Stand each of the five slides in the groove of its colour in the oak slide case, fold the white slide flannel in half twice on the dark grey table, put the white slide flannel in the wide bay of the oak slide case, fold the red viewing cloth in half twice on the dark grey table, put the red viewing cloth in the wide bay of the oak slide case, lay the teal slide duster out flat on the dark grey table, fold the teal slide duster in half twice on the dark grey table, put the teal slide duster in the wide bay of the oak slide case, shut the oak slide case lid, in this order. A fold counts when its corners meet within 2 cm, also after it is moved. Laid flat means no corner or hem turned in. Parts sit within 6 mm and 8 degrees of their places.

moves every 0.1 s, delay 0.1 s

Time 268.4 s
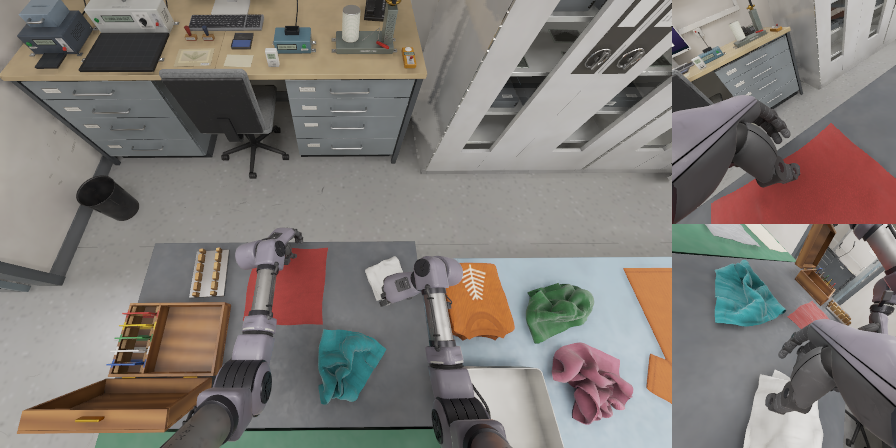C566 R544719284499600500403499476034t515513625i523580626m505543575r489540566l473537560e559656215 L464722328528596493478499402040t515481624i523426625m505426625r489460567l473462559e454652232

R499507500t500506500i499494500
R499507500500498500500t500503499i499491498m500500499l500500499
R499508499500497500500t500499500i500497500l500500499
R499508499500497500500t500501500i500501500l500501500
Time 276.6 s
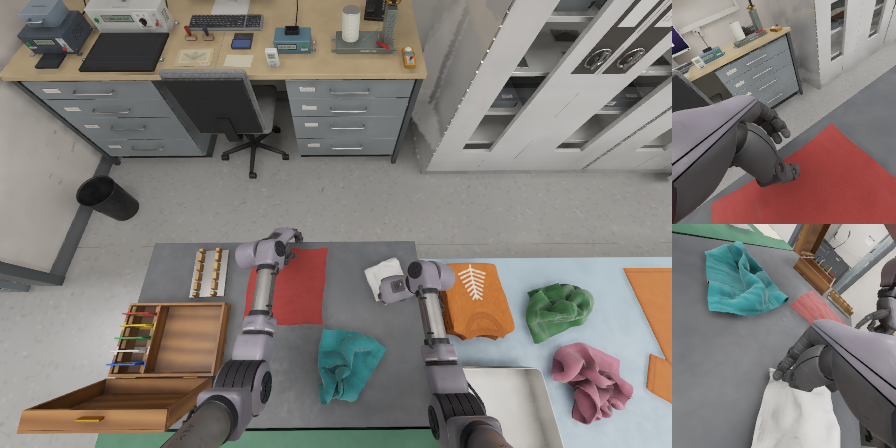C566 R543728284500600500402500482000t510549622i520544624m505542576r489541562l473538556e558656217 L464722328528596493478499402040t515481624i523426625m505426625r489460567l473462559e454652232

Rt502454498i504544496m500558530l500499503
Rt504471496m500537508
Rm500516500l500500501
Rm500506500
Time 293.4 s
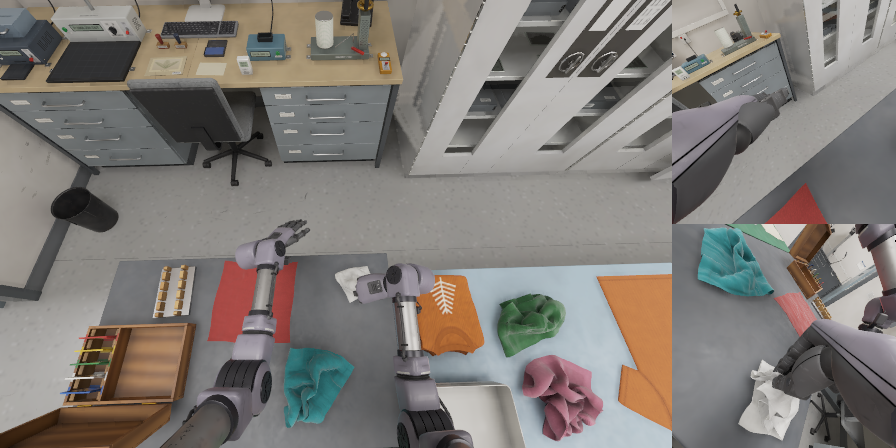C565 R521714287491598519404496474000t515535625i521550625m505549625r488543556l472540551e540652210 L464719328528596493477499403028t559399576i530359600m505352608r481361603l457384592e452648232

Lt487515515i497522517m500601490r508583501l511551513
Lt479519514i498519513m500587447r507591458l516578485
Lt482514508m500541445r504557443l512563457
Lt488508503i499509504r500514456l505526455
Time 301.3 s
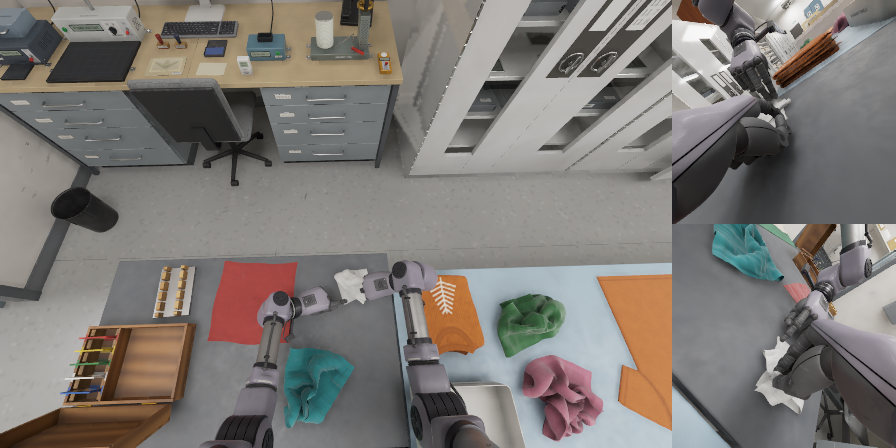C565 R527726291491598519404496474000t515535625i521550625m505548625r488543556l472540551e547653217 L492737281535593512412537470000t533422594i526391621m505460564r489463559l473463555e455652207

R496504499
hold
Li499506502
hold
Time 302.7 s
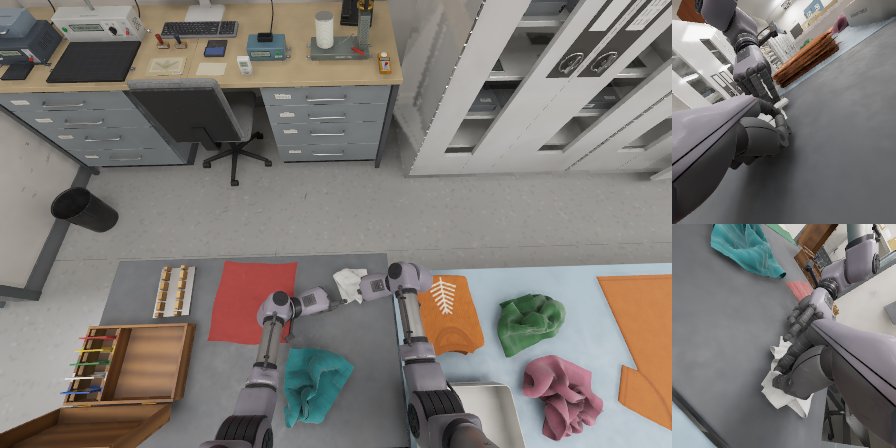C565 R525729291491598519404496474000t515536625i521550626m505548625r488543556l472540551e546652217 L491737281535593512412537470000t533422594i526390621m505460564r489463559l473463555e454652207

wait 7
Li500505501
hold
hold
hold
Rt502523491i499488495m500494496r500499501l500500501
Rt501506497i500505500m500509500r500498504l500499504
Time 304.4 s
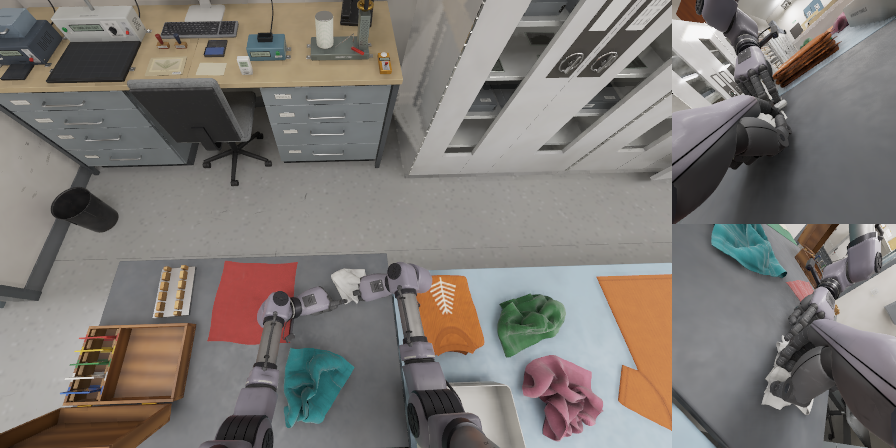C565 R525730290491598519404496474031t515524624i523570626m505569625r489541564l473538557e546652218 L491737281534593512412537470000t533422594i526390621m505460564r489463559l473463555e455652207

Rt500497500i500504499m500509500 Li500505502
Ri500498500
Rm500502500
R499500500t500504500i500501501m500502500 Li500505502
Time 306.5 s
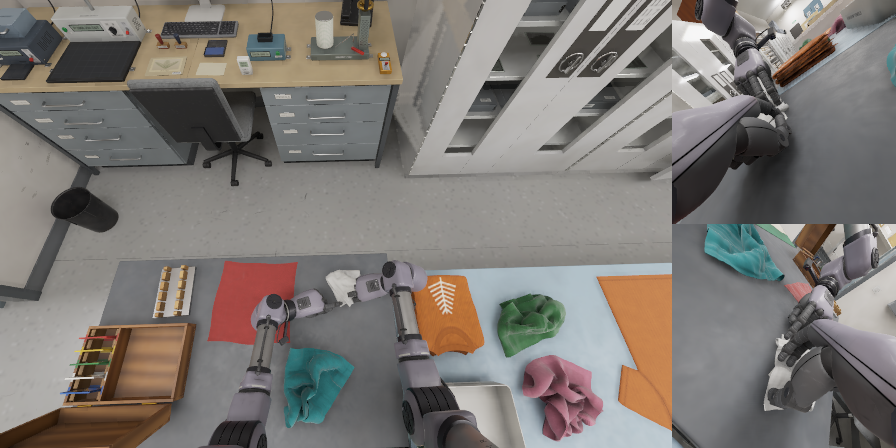C565 R522729289491599514404495474042t515518624i523575625m505576625r489540566l473537560e543652219 L487737279534593512412537470000t533422594i526390621m505460564r489463559l473463555e452653205

R500501500500500502500
R501501501500500502500
R501501501501500502500
hold
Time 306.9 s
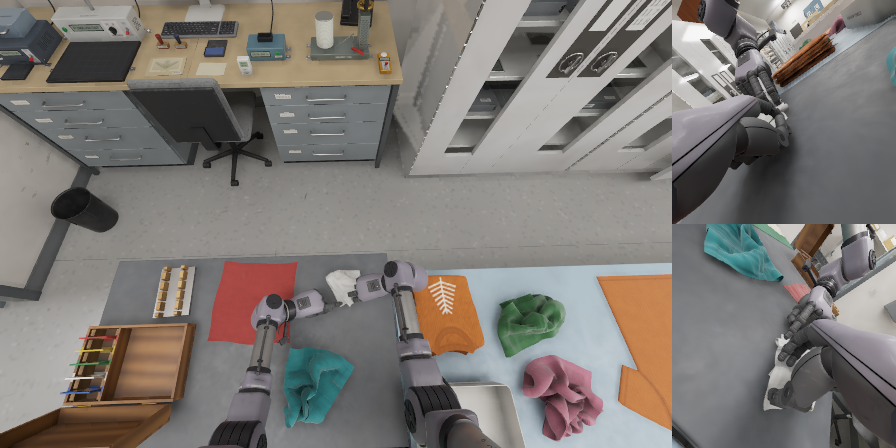C565 R522730289489598514404493474042t515518624i523575625m505576625r489540566l473537560e545652219 L487737279535593512412537470000t533422594i526390621m505460564r489463559l473463555e452653205

Li500505502
L497502498
L494502497
Rt500499501 L493502496
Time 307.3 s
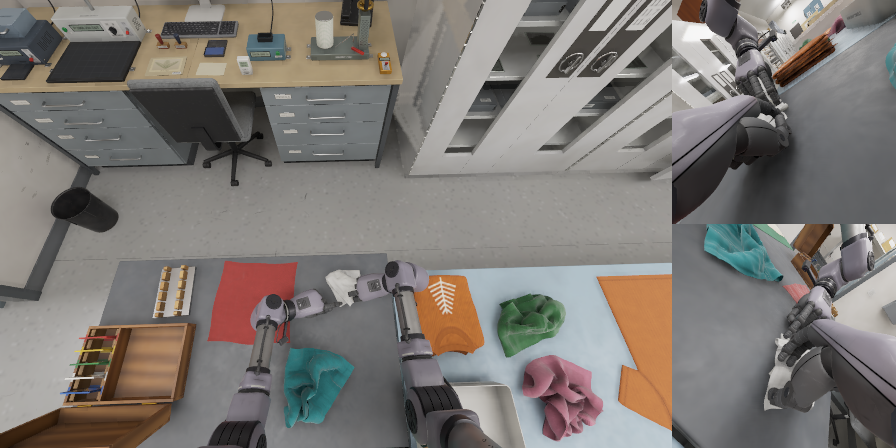C565 R522730290488598515404493474042t515518624i523575625m505576625r489540566l473537560e545652219 L487737279535593512412537470000t533422594i526390621m505460564r489463559l473463555e451653205

L493502496
L494502496
L494501496
L493501496
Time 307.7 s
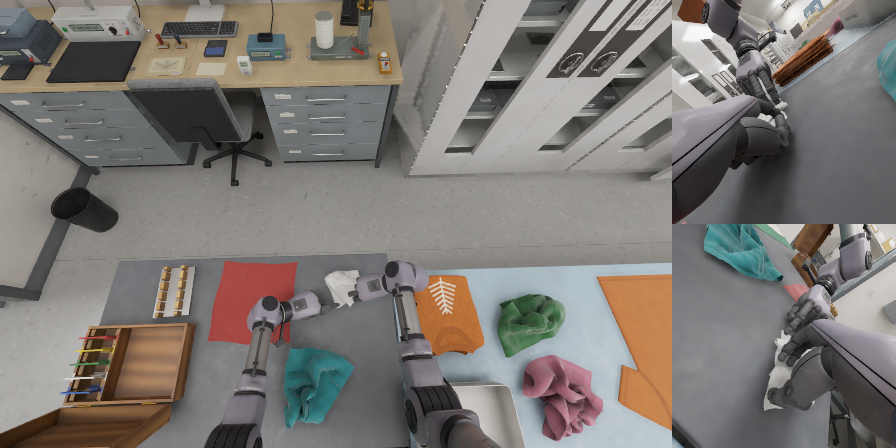C565 R522730290488598515404493474042t515519625i523575625m505576625r489540566l473537560e545652219 L484737278535593512412537470000t533422594i526389621m505460564r489463559l473463555e450653204

L493502496
L493502496
Rt500498500 L494502495i500505501
L494502495
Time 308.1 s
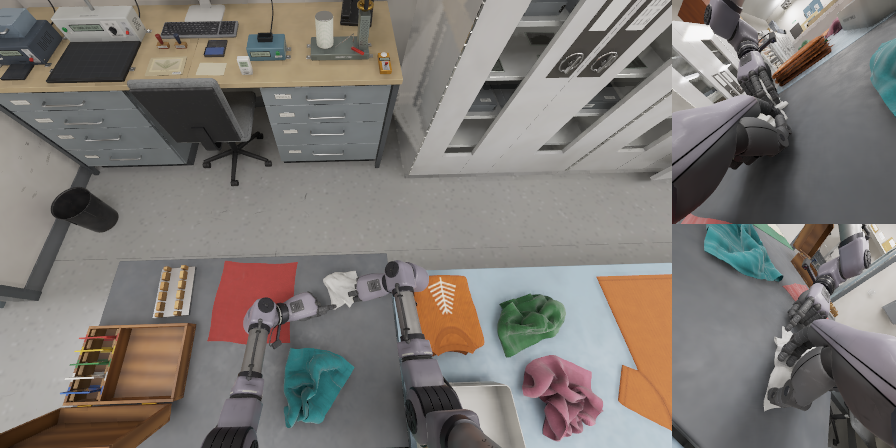C565 R522730290489598515404493474042t515519625i523575625m505576625r489540566l473537560e545652219 L482737277534593512412537470000t533422594i526390622m505460564r489463559l473463555e448653203

L494502496
Rm500499500 L495501497
hold
Rt501498499
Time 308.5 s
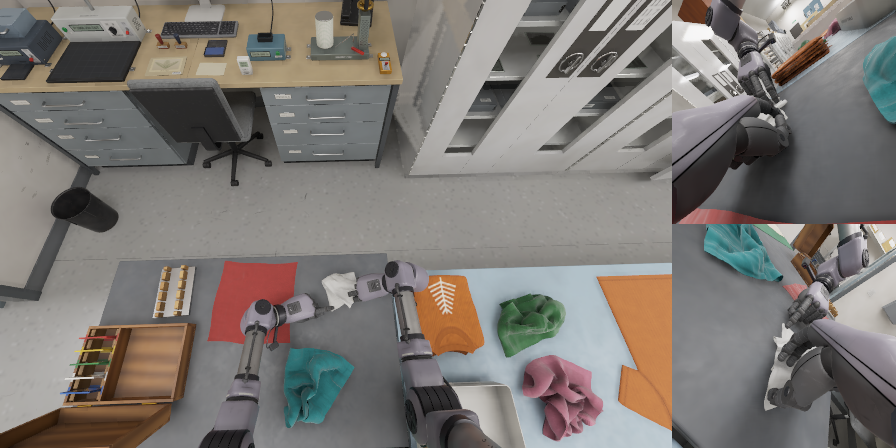C565 R522730290488598515404493474043t515518625i523575625m505576625r489540566l473537560e545652219 L480737276534593512412536470000t533422594i526390621m505460564r489463559l473463555e446653201

hold
L500502499
R504501501t500499500 L503502500i500506502
R507501502 L506501502
R509501503t500500501 L509502503
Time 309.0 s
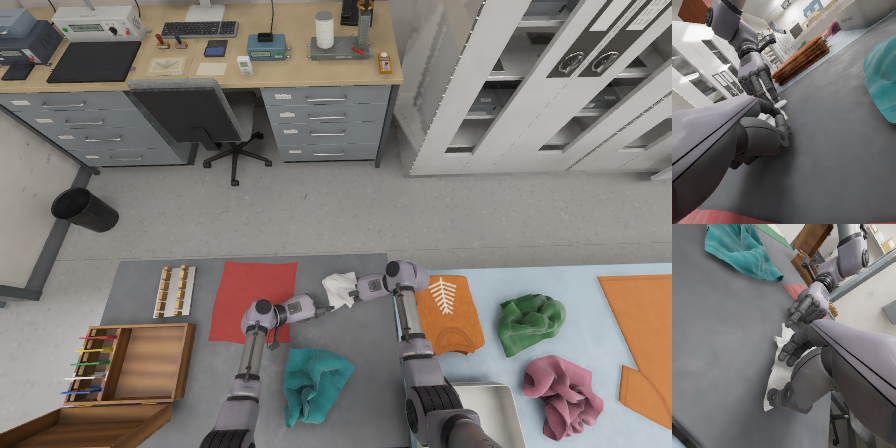C565 R523730290488598515404493474043t515517624i523575625m505576625r489540566l473537560e546652219 L481737276534593512412536470000t533422594i526390621m505460564r489463559l473463555e447653202

R509501504 L509502503
R509501504 L508502502
R510501503m500498500 L509502502i500504502
R510501503 L509502502
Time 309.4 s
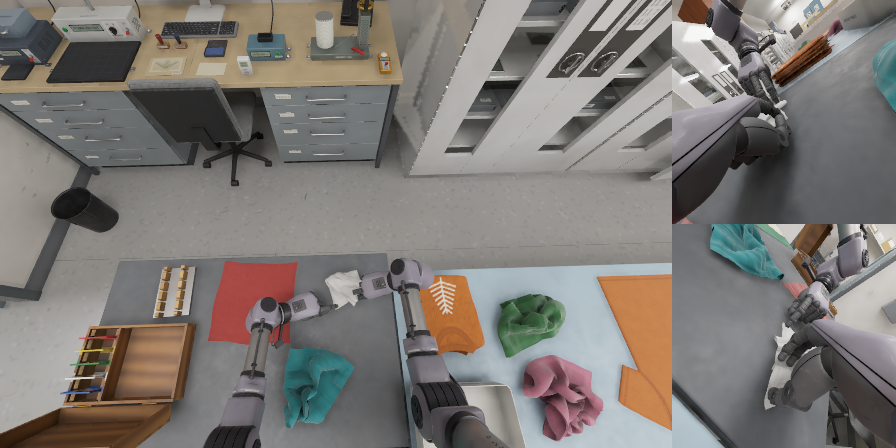C565 R527730291488598515404493474042t515519624i523575625m505576625r489540566l473537560e548652221 L484737277535593512412537470000t533422594i526391621m505460564r489463559l473463555e449653203

R510501503 L509502502
R509501503t500498501 L509502502
R509501502t501497501 L508502502
R506501501 L505502501
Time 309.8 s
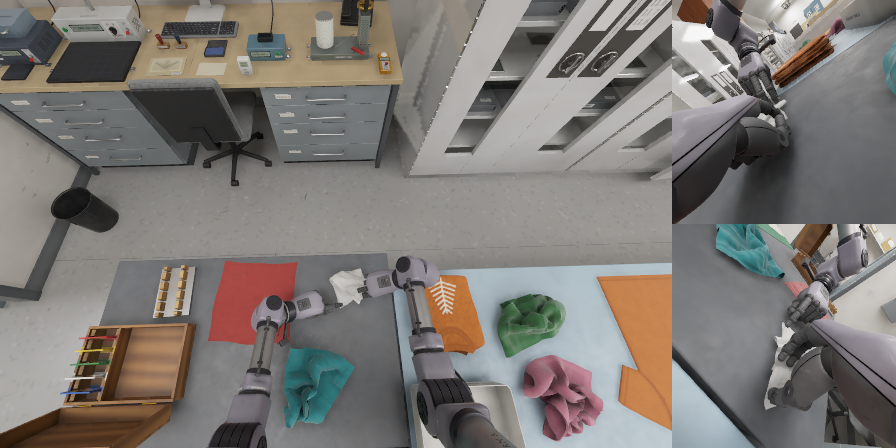C565 R531730293488598515404493474041t515519625i523575625m505575625r489540566l473537560e551652222 L488737279535593512412537470000t533422594i526390621m505460564r489463559l473463555e452653204

Rt501497500
hold
hold
R502501500t500501500i500498500m500497500
Rt500505500i500495500m500495500
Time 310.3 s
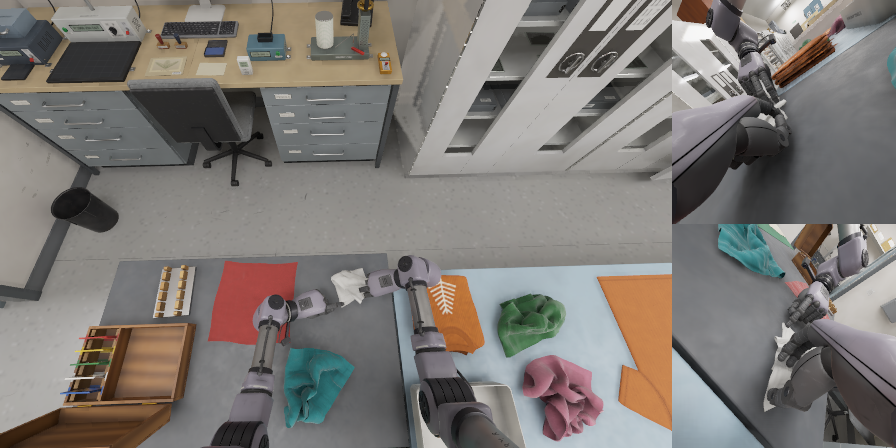C565 R531730293488598515404493474042t515518625i523575625m505575625r489540566l473537560e552652223 L489737279535593512412537470000t533422594i526390621m505460564r489463559l473463555e453653205

R503501501t500505500i500495500m500494500
R503501501t500505500i499495500m500494500
R503501501501500499500t500505500i499495500m500494500
Rt500505500i499494500m500494500
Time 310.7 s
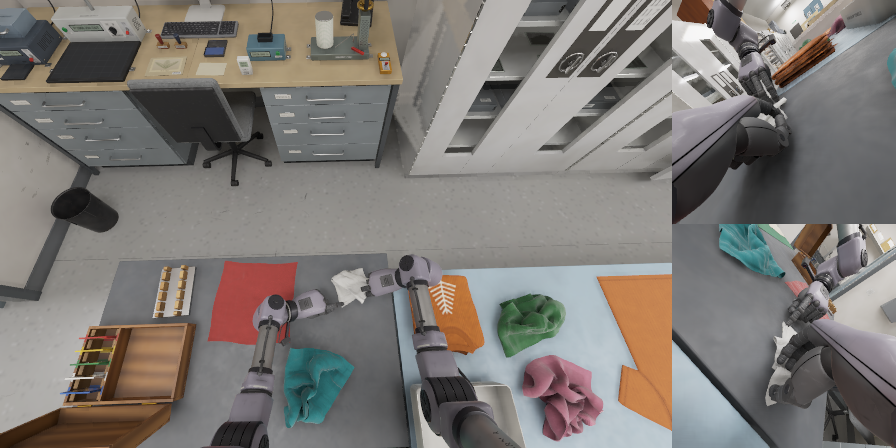C565 R533730293488598515404493474031t515524625i522569626m505570626r489540566l473537560e553652223 L489737279535593512412537470000t533422594i526390621m505460564r489463559l473463555e453653205

R502501500t500505500i499494500m500494500
R503501501t500505500i499494500m500494500
Rt500505500i499494500m500494500
R502501500t500505500i499494500m500494500
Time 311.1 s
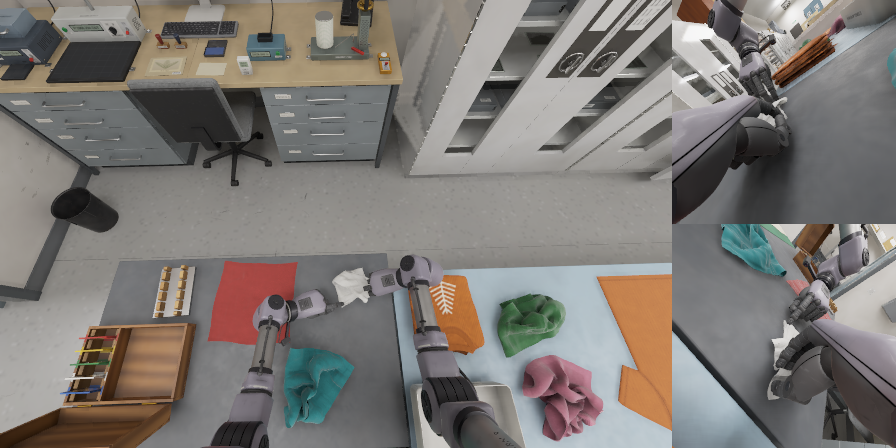C565 R534730294489598516404494474017t515530625i522562626m505562626r489540566l473537560e553652223 L489737279535593512412537470000t533422594i526390621m505460564r489463559l473463555e453653205

R502501500501500499500t500505500i499494500m500494500
R502500501t500505499i499493499m500493499
R502500500t501506500i499493499m500493499
R502500501i499494500m500493499
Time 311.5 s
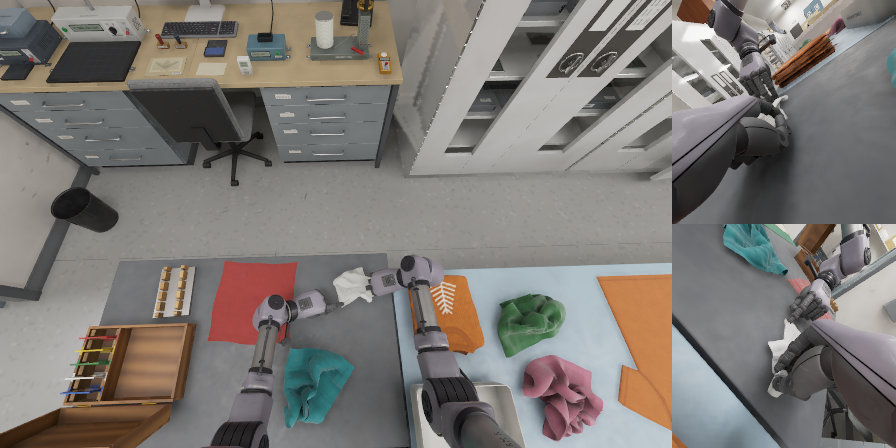C565 R534730294490598517404495474005t515535625i521554625m505556626r489540566l473537560e554652223 L489737279535593512412537470000t533422594i526390621m505460564r489463559l473463555e453653205

Rt500506500i500495500m500492499
Rt500505499i500498500m500496498 Li500505501
Rt501516495i499493497m500490495r500500499l500500499
Rt502527490i499488495m500485492r500500497l500500497
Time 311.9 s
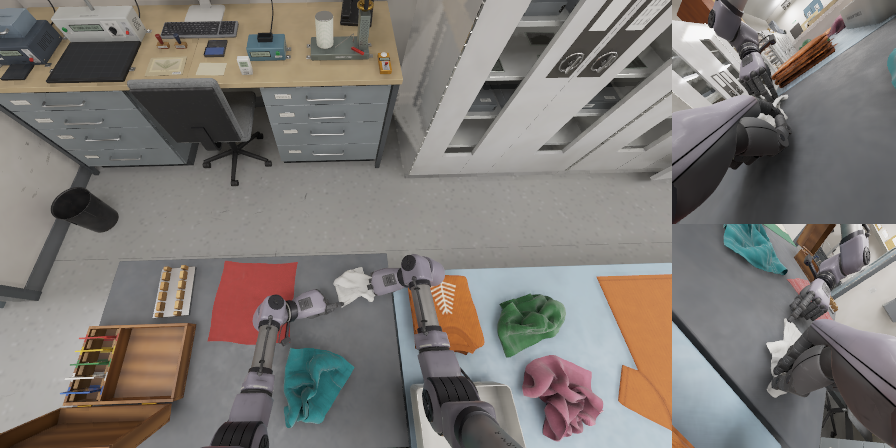C565 R535730294490598517404495474003t515535626i521551626m505554627r489540566l473537560e554652223 L489737279535593512412537470000t533422594i526390621m505460564r489463559l473463555e453653205

Rt503532487i499485494m500482491
Rt503531487m500483491r500500497l500500497
Rr500500497l500500498 L500502499
Rl500500498
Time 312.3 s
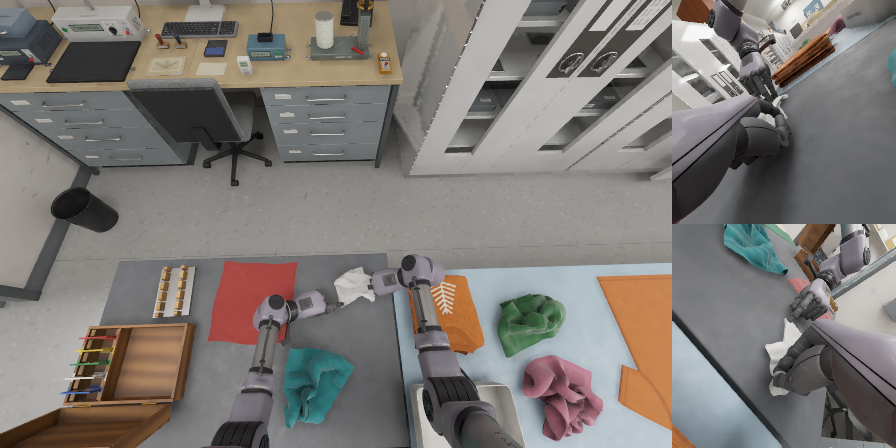C565 R535730294490598517404495474000t515537625i521550625m505551626r489540562l473537556e554652223 L489737279534593512412537470000t533422594i526390621m505460564r489463559l473463555e453653205

Rr500500497l500500498 Li500505502
Rl500501498
R500499499r500501497l500501498
R499494500499500501500l500501498
R498489500498500502500r500501498l500501498 Li500505502
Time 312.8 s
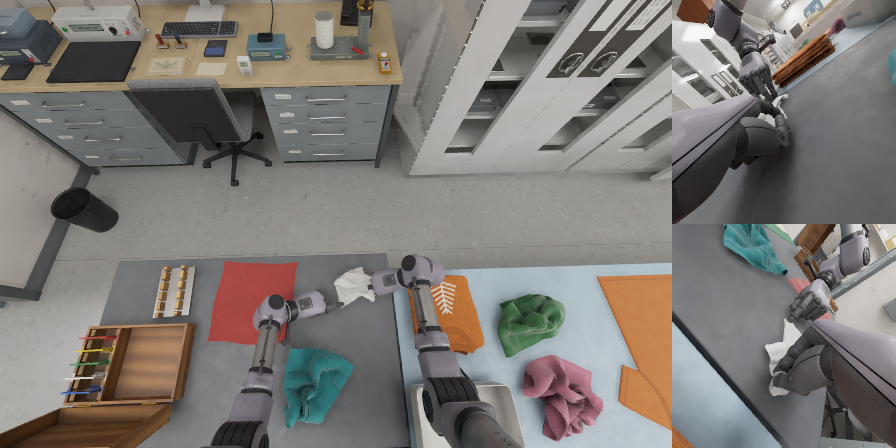C565 R535730294490598517404495474000t515537625i521550625m505551626r488540558l473538553e554652223 L489737279535593512412537470000t533422594i526390621m505460564r489463559l473463555e453653205

R496484500498500503500r500501499
R494482499497499504500r500501499l500501499
R493481500497499504500r500502499l500501499
R492481502497500504500
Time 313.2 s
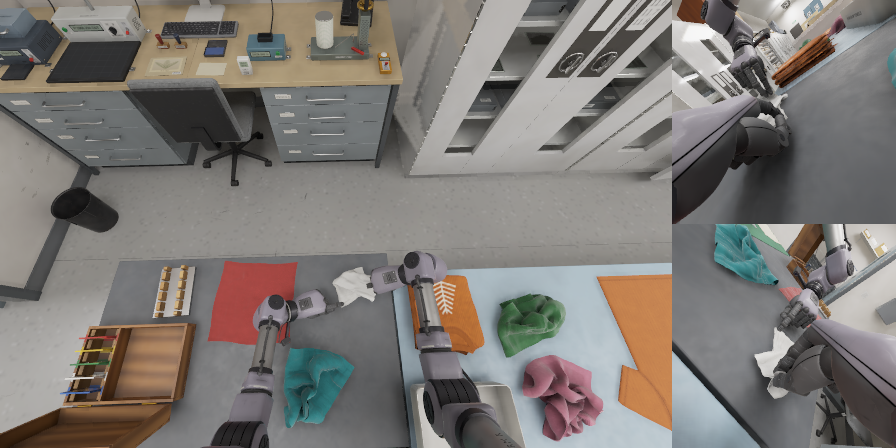C565 R532722294485598513404489473000t515537625i521550625m505551626r488542556l472539551e554652222 L489737279535593512412537470000t533422594i526390621m505460564r489463559l473463555e453653205

R489481502496500505500 Li500505502
R486481504496499505500
R484480507496499505500
R483481508496500505500
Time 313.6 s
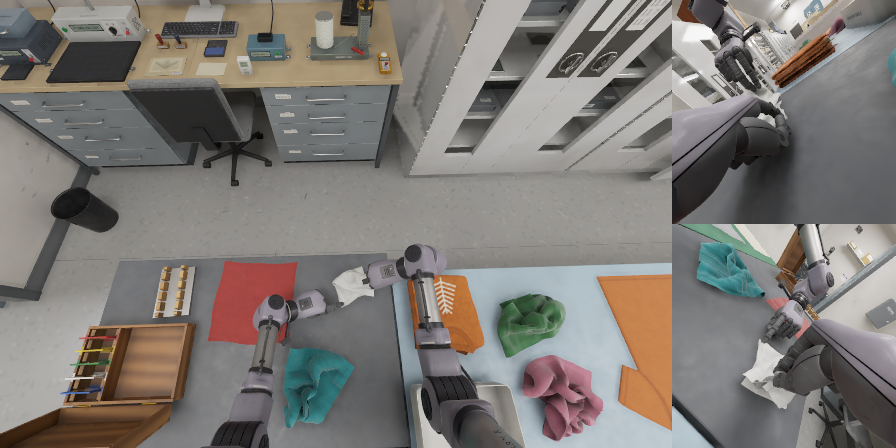C565 R527714295478597508405481474000t515537625i521550625m505551626r488543556l472540551e553652224 L489737279535593512412537470000t533422594i526390621m505460564r489463559l473463555e453653205

R483483509496500505500
R483485511496500505500
R484486514496499504500
R484487518497499503500
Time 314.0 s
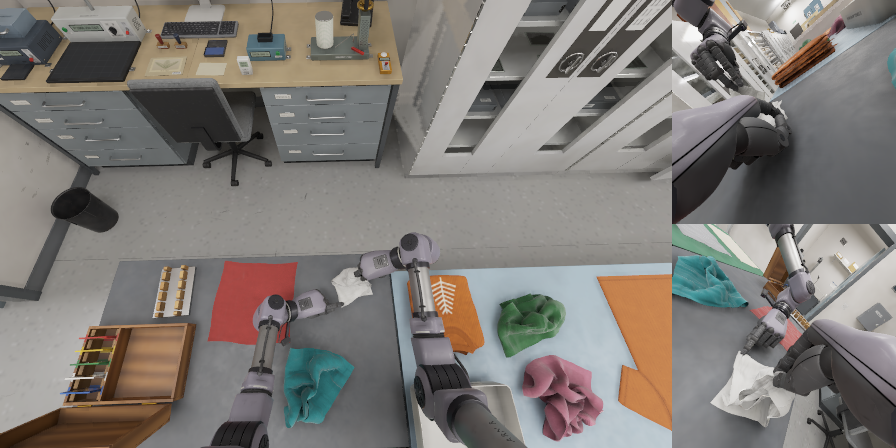C565 R520707300472596502407473475000t515537625i521549625m505551626r488543556l472540551e550651229 L489737279535593512412537470000t533422594i526390621m505460564r489463559l473463555e453653205

R485489520499500502500
R486492520
R487496519
R489499519
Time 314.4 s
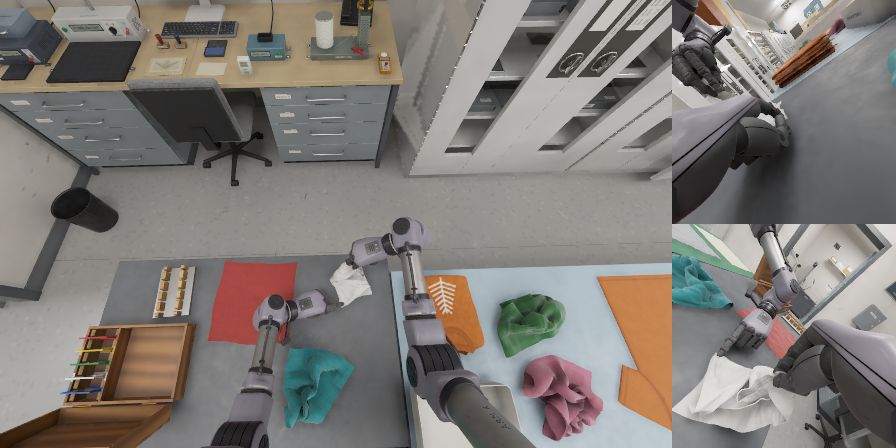C565 R513702308469595500408470475000t515537625i521549625m505551626r488543556l472540551e547647238 L489737279535593512412537470000t533422594i526390621m505460564r489463559l473463555e453653205

R491500519
R492501517
R493502515
R494503513
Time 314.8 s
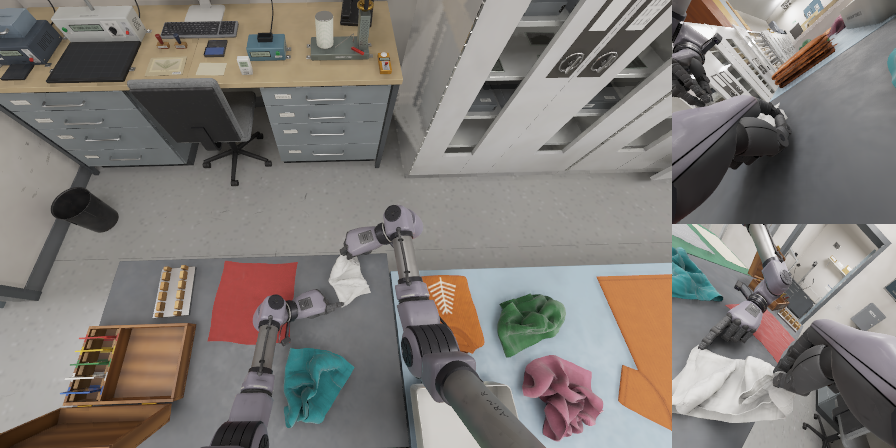C565 R509703316469595500408470475000t515537625i521549625m505551626r488543556l472540551e544643247 L489737279535593512412537470000t533422594i526390621m505460564r489463559l473463555e453653205

R497502508
R499501503
hold
hold
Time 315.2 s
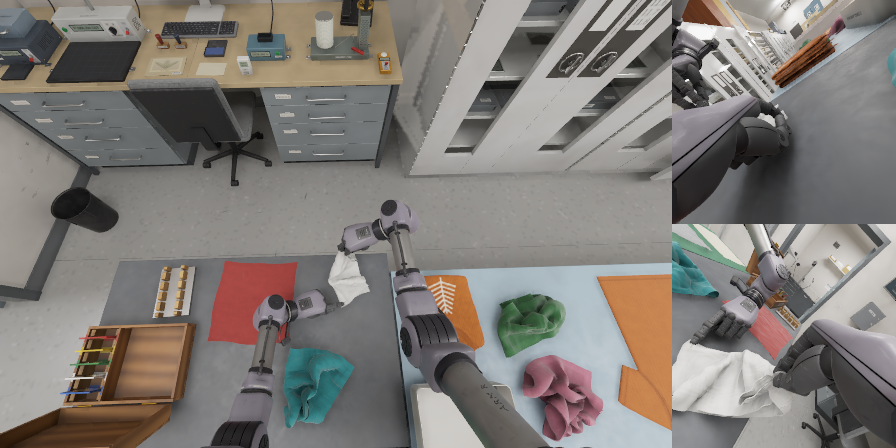C565 R508703319469595501408471475000t515537625i521549625m505551626r488543556l472540551e544640252 L489737279535593512412537470000t533422594i526390621m505460564r489463559l473463555e453653205

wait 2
L498496499
R501499500 L497490498
R501492499499500501500 L495487497
R502485498499500502500 L493486497i500497499
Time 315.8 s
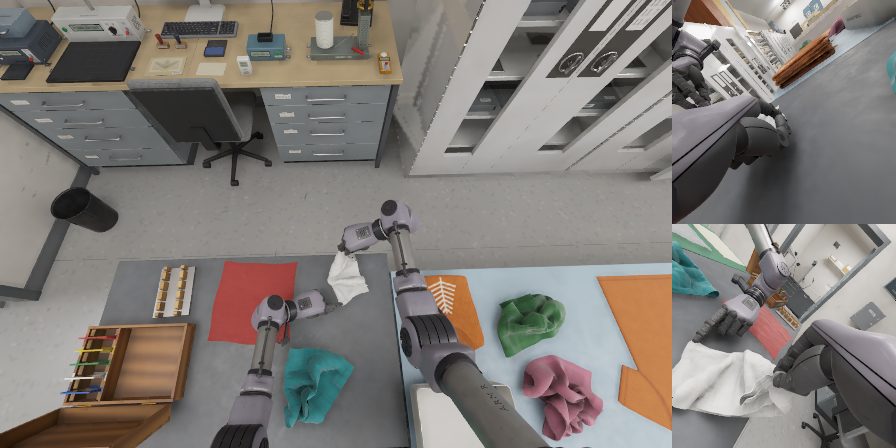C565 R508703319469595501408471475000t515537625i521549625m505551626r488543556l472540551e544641252 L488735279534593512412536470000t533422594i526394623m505460564r489463559l473463555e453653203

R504481496499500503500 L490487496i500496498
R505479494498501503500 L488489495
R505475493498501503500 L485491494i500498499
R505474492497500504500 L483492494
